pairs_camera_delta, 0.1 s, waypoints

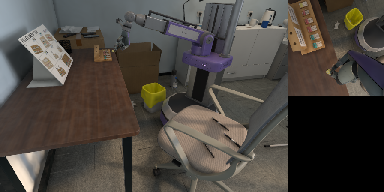R -196 -337 1211, -63 75 -18, 32 47 82, 0, tips 22 45 120, 22 57 121, 6 36 87, -9 31 78, -19 33 70. Base. Camera 1229, 3 -85 -52

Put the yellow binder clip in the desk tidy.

position x=-39 y=-82 z=+72 rotation rx=-0.5 ry=+10.1 rz=+5.9 thumb thumb_x=+1 thumb_y=+5 thumb_z=-3 index index_x=+0 index_y=-5 index_z=-1 middle middle_x=+1 middle_y=+0 middle_z=+0 ring ring_x=+0 ring_y=+0 ring_z=-1 little little_x=+1 little_y=+0 little_z=+1 | base forward=+0 left=+0 turn_left=+0.0
